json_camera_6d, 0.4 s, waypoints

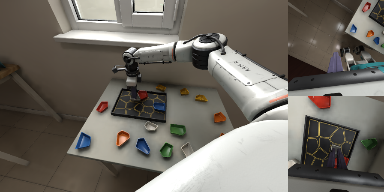R -58 2 675, 0 70 72, 5 -72 70, 8. L -382 131 145, 0 69 72, 88 -34 32, 0. Base. Head -28 46. Camera 516, 0 -70 -72
{"right": {"position": [-0.058, 0.002, 0.675], "rotation": [-0.999, -0.037, 0.038, 0.053, -0.717, 0.696], "gripper": 0.008}, "left": {"position": [-0.382, 0.131, 0.145], "rotation": [-0.468, -0.635, 0.615, 0.884, -0.338, 0.324], "gripper": 0.000}, "base": [0.000, 0.000, 0.000], "head": [-0.486, 0.801]}

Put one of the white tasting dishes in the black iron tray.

{"right": {"position": [-0.058, 0.004, 0.676], "rotation": [-0.999, -0.037, 0.037, 0.052, -0.717, 0.695], "gripper": 0.003}, "left": {"position": [-0.382, 0.130, 0.145], "rotation": [-0.468, -0.634, 0.615, 0.884, -0.337, 0.324], "gripper": 0.000}, "base": [0.000, 0.000, 0.000], "head": [-0.486, 0.801]}
